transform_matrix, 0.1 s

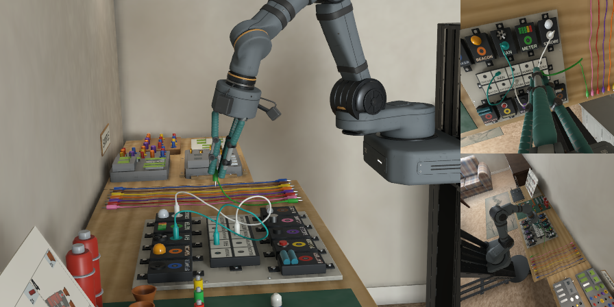R 545 170 159, 26 -10 -96, 49 -84 22, 15. Camera 596 1640 515, -5 -98 -21, -100 6 -3
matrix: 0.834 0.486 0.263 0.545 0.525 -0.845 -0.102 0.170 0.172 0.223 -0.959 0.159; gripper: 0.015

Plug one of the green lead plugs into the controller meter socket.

matrix: 0.764 0.585 0.272 0.526 0.638 -0.750 -0.176 0.185 0.101 0.308 -0.946 0.143; gripper: 0.000
